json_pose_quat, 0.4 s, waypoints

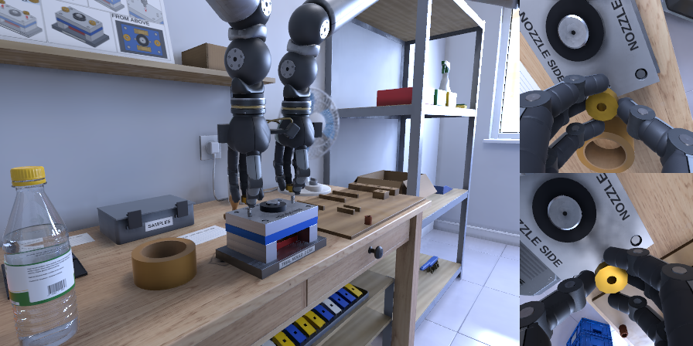R 507 -9 894, 9 -6 -99, 86 -50 11, 23, tips 0 -17 145, 23 7 144, 0 24 148, -23 7 144. L 509 123 894, 10 -7 -99, -85 50 -12, 23, tips 0 17 144, 23 -7 144, 0 -24 148, -23 -7 144. Base. Camera 116 492 1017, 69 -70 -15, -71 -70 -2
{"right": {"position": [0.507, -0.009, 0.894], "rotation": [0.051, 0.865, 0.499, 0.025], "gripper": 0.023, "thumb": [0.000, -0.017, 0.145], "index": [0.023, 0.007, 0.144], "middle": [0.000, 0.024, 0.148], "ring": [-0.023, 0.007, 0.144]}, "left": {"position": [0.509, 0.123, 0.894], "rotation": [0.026, -0.495, 0.867, -0.057], "gripper": 0.023, "thumb": [0.000, 0.017, 0.144], "index": [0.023, -0.007, 0.144], "middle": [0.000, -0.024, 0.148], "ring": [-0.023, -0.007, 0.144]}, "base": [0.000, 0.000, 0.000]}

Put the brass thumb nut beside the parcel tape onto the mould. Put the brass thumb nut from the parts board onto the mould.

{"right": {"position": [0.506, -0.007, 0.887], "rotation": [0.052, 0.864, 0.500, 0.018], "gripper": 0.008, "thumb": [0.000, -0.008, 0.141], "middle": [0.000, 0.006, 0.142], "ring": [-0.023, 0.008, 0.144]}, "left": {"position": [0.508, 0.124, 0.887], "rotation": [0.024, -0.495, 0.867, -0.051], "gripper": 0.008, "thumb": [0.000, 0.009, 0.142], "index": [0.023, -0.008, 0.144], "middle": [0.000, -0.005, 0.142], "ring": [-0.023, -0.008, 0.144]}}
